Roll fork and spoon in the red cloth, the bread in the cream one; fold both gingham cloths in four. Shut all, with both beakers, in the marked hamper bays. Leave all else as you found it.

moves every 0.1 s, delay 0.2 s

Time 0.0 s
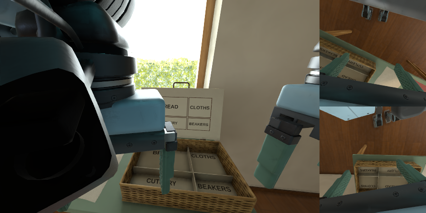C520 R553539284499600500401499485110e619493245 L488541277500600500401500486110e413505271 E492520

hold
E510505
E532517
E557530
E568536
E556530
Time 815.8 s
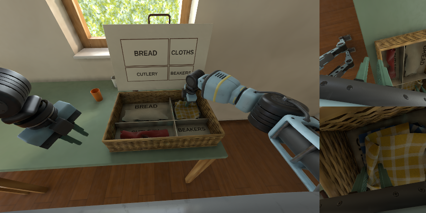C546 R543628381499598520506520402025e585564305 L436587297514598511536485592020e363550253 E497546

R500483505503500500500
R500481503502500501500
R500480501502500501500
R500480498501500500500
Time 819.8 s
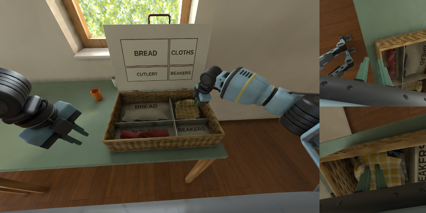C546 R556620371499598520506520402012e603560299 L436587297514598511536485592020e363551253 E497546

R500516501
R500513500
R500507500
hold
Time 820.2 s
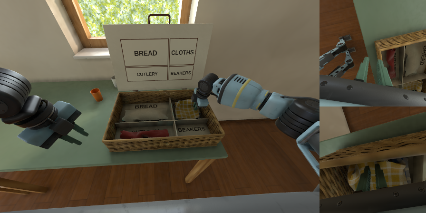C546 R556628371499598520506520402012e602563299 L436587297514598511536485592020e363550253 E497546

hold
hold
R500499502500500500508
R500498503500500501516
R500498504
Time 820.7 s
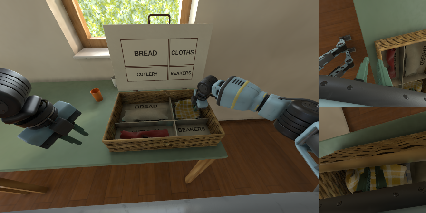C546 R556630371499598520506520402012e602564299 L436587297514598511536485592020e363550253 E497546

R500499504500500500508
R499499505
R499499505500500500508
R500499505
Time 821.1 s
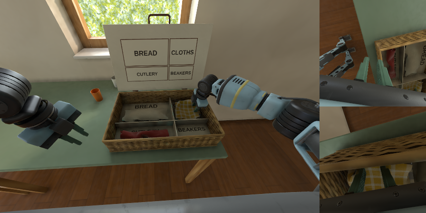C546 R556629373498598520506520402036e601564299 L436587297514598511536485592020e363551253 E497546

R500499505501500500508
R500499504
R500499504500500500509
R500499505
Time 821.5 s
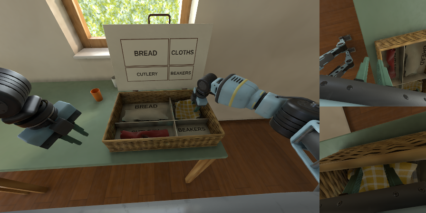C546 R556629375498598520506520402052e599564300 L436587297514598511536485592020e363551253 E497546

R499499504
hold
R500500501
hold
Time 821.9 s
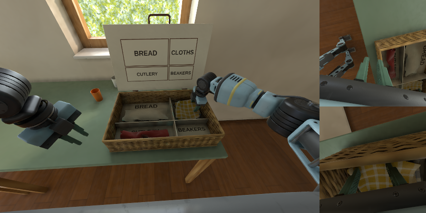C546 R555629377498598520506520402061e598564301 L436587297514598511536485592020e363551253 E497546

hold
hold
R500493499
R500484499
R500476499500500499500
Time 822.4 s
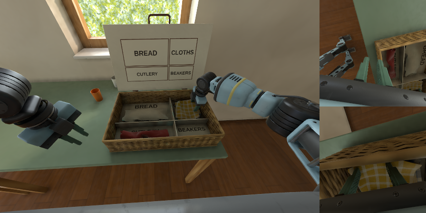C546 R555628377498598520506520402061e597564301 L436587297514598511536485592020e363550253 E497546

R499472498
R498469494499500500500
R498471489498500500500e508484498
R498472487498500500500e508483498
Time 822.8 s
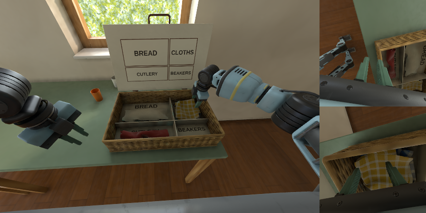C546 R555618376499598520506520402061e599560301 L436587297514598511536485592020e363550253 E497546

R497472486498500500500
R497472486498500500500
R497472485498500500500
R497476482498500500500
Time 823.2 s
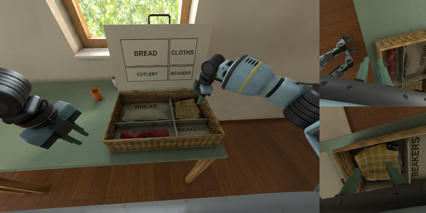C546 R554605371499598517506517402061e602554300 L436588297514598511536485592020e363551253 E497546

R497480478498500500500
R498485474498500500500
R497487472498500499500
R497489471498500500500
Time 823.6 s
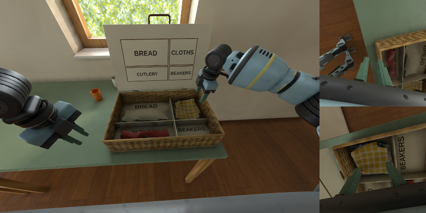C546 R553596362499599515506515401061e606550298 L436588297514598511536485592020e363551253 E497546

R497489470498500500500e512493492
R498489470
R497489470498500500500
R497489471
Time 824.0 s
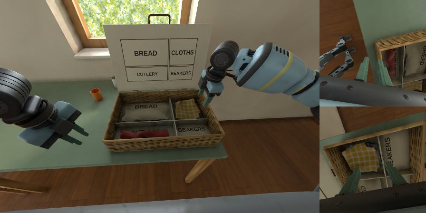C546 R552591351499599513506513401061e612548295 L436588297514598511536485592020e363551253 E497546

R497489472498500500500
R497491476
R498494482
R499497491499500500500
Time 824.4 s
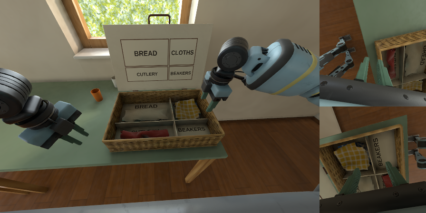C546 R551586337500599511506511401061e616546292 L436588297514598511536485592020e363551253 E497546

hold
R500500500
hold
R500500499500500500524 L500500500500499500540
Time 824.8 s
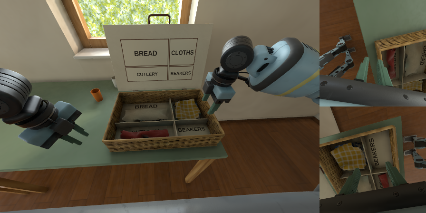C546 R550585334500599510506510401061e617545291 L436588297514598511536485592020e363551253 E497546

R497500497500502501500 L500500500500497499540
R493500493500505502500 L500500501499494498540
R489501489500507503500 L500500502499490498540
R486501486500509504500 L500500502499487498530
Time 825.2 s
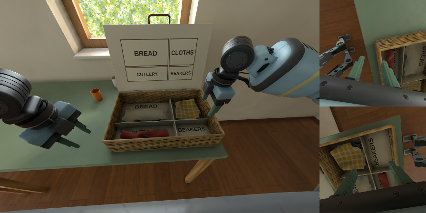C546 R549585333499599510504510401084e617545291 L436588297514598511533485593048e363551253 E497546

R485501485500510504500e499498501 L500499502498485497500
R485501485500510504500 L500499503498485496500
R485501485500510504500 L499500503499486497500
R485501485500509505500 L500500503499486497500
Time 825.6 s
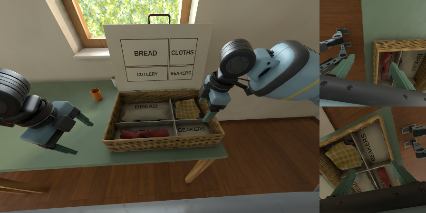C546 R544585326495599511490510401085e617545291 L436587298516598512513486598085e363551253 E497546

R485501485500509505500 L500500502498486497500
R486501485500510504500 L500500502498486497500
R485501485500510504500 L500500503498486497500
R485501485500510504500 L500500503499486497500
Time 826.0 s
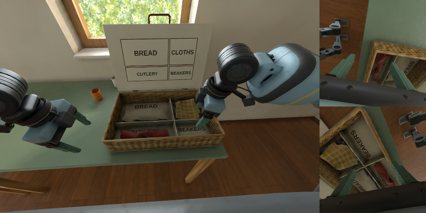C546 R537585320490599512475509404085e616545291 L436587299518597513491488599085e362551252 E497546

R485501485499510505500 L500499503499486497500
R485501485499509505500 L500499502499486496500
R486501485500509504500 L500499503498486496500
R486501485500510504500 L500500503498486497500
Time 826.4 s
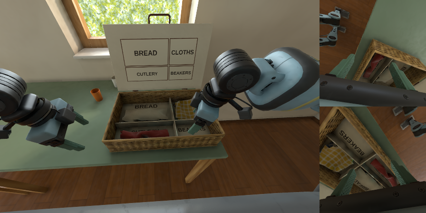C546 R531585313485598513460506408085e614546293 L436587300520597515470491595085e362551251 E497546

R485501485500510504500 L500500503499486497500e500495498
R485501485500510504500 L500500502499486497500
R485501485500510505500 L499499502499486497500
R486502486500509504500 L499500502498486497500
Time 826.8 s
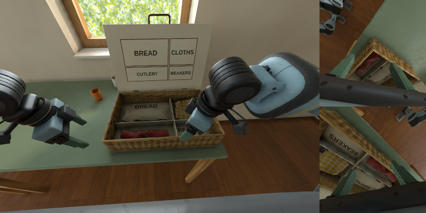C546 R524586307481597516447504415085e611547295 L436587302521596518450495587085e362551250 E497546

R489500489500507503500 L500500503499488497500
R492500492500506503500 L500500502499492498500
R495500495 L500500501499496499500
hold
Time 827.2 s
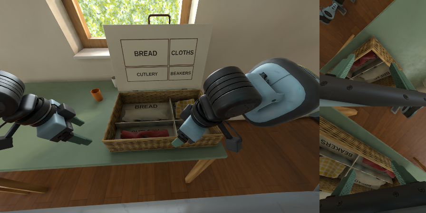C546 R519587301478596518437501423085e608547297 L436587303522596520435500576085e361551249 E497546

hold
hold
B501501500
B503504500
L500500500 B506508500
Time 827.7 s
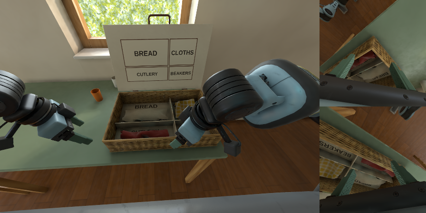C546 R518587300477596519435500424085e607547298 L436587303522596519433500574085e361551249 E497546

B509512500
B512516500
B515520501
B518524501
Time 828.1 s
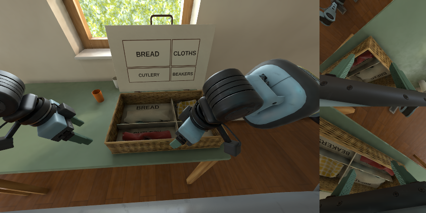C546 R518587300477596519435500424085e607547297 L436587303522596519433500574085e362551249 E497546

B521527500
B523530500
B524533501
B526535501
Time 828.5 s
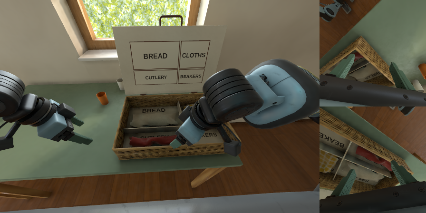C546 R518587301477596519435500424085e608547297 L436587303522596519433500574085e363551248 E497546

B527536501
B528537500
B529538500
B529538501
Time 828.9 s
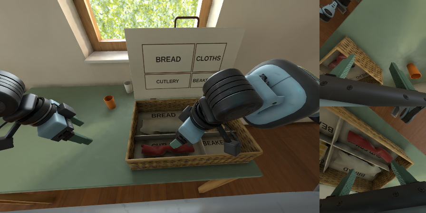C546 R518587300477596519435500424085e609547296 L436587303522596519433500574085e364551248 E497546

B529538501
B529538501
B528537500
B526535500
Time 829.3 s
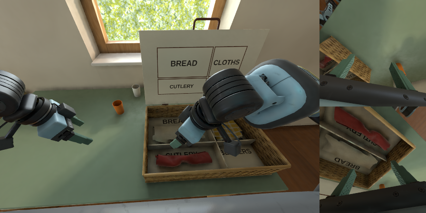C546 R518587300477596519435500424085e609547297 L436587303522596519433500574085e364551248 E497546

B525533501
B523531501
B521528501
B519525500
